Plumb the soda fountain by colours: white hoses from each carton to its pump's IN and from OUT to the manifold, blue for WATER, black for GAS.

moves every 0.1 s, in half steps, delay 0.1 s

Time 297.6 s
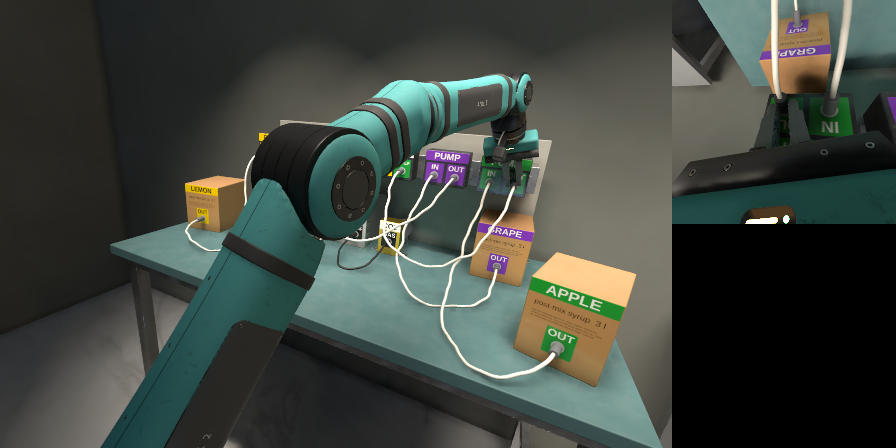C518 R614536461542585530415526546013

R498500502500500500513
R496496499
R488488488
R481474472502500500500
R474450455506502503500
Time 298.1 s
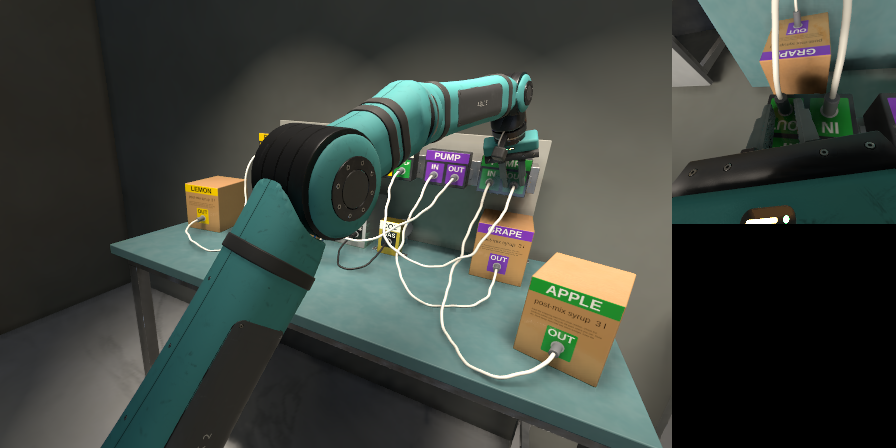C518 R614536460542586530415525546026

R472432452510504510500
R488426477519510520500
R504430509526514527500
R515446527526514527500
R513458529520510522500
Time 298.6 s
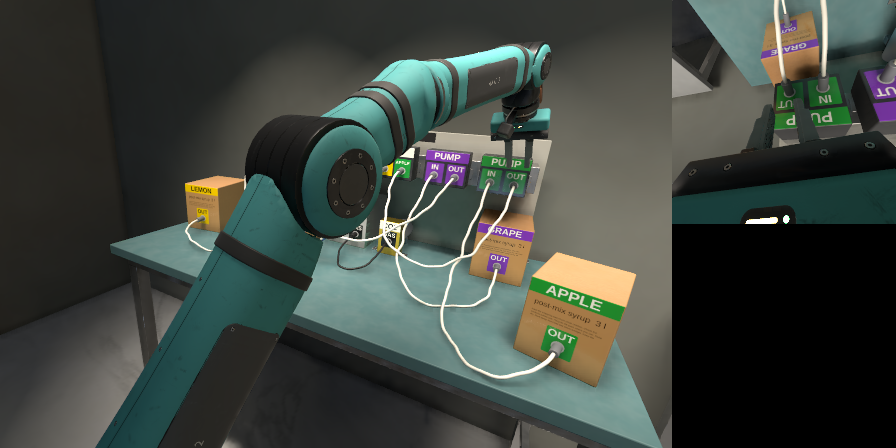C518 R612523456535586537416510553026

R505472517512506512500
hold
hold
R498496500
hold
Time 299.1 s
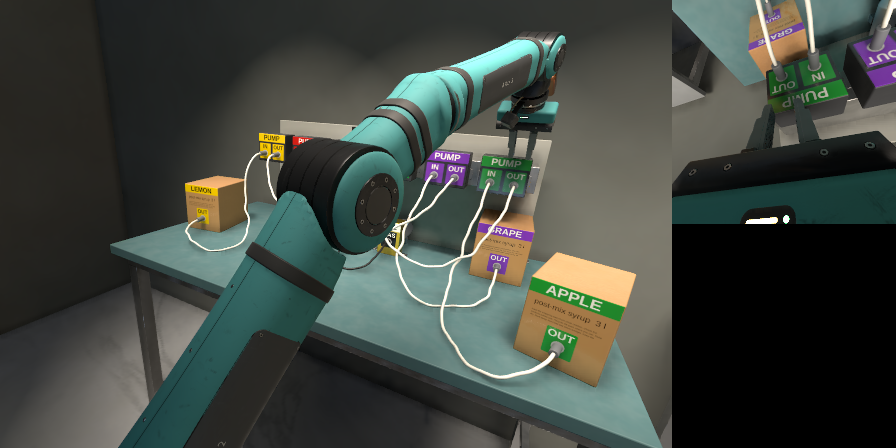C518 R613519459530586542418500557026

hold
R489494482
R474488463
R450482440502494500500
R423478431502486500500
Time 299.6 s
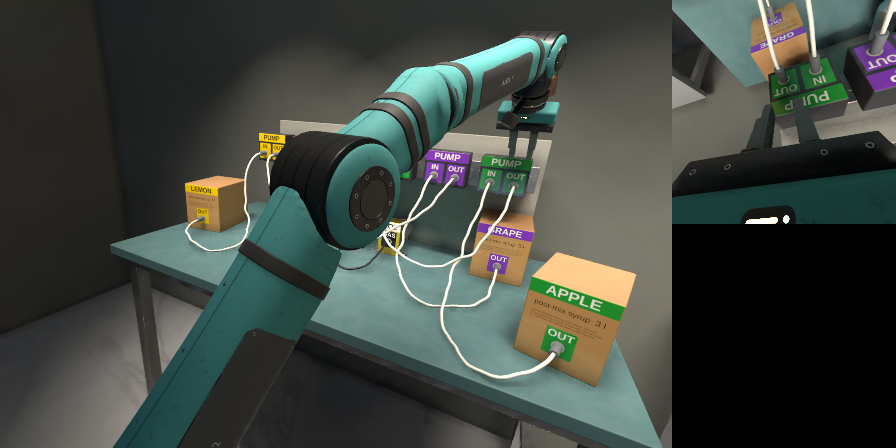C518 R612519456529586542418500557026

R388482443500470500500
R363486459500456500500
R356490474500450500500
R369488474500454500500
R402484470500468502500
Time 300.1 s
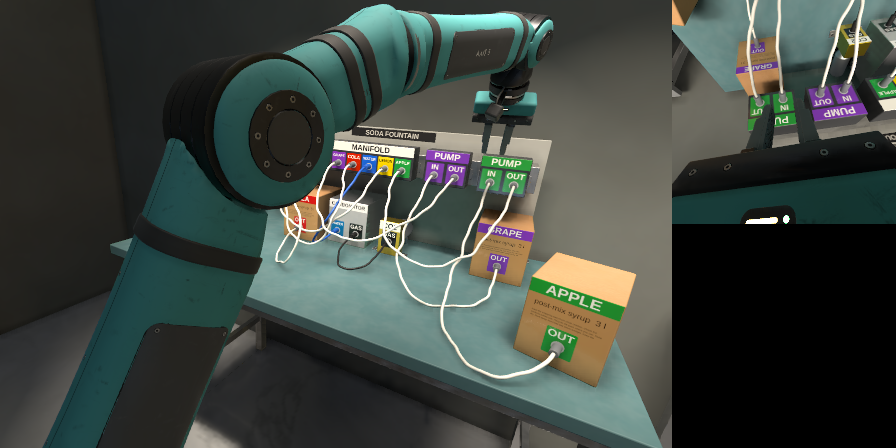C518 R585516446517585549405500532026

R435480468500480502500
R466484475
hold
hold
hold
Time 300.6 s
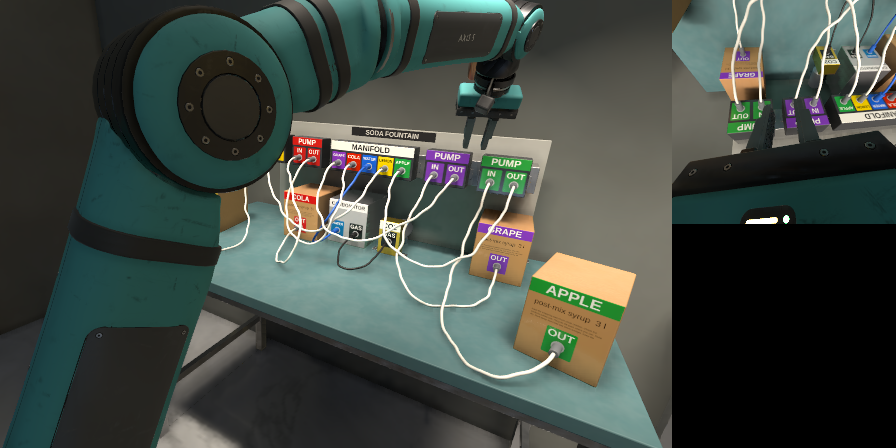C518 R577514442512586550403500523026

hold
hold
R496496497
R496494497
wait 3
R496498499
